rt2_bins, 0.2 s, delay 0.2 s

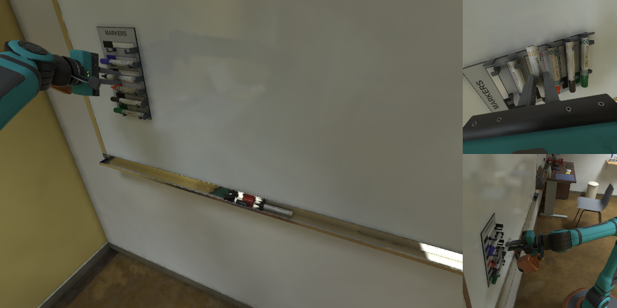R 499 470 1272, 90 33 -29, -28 -10 -96, 15. Camera 221 -278 1432, 63 59 -52, 69 -73 1

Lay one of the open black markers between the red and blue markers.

0 128 129 129 129 127 128 254
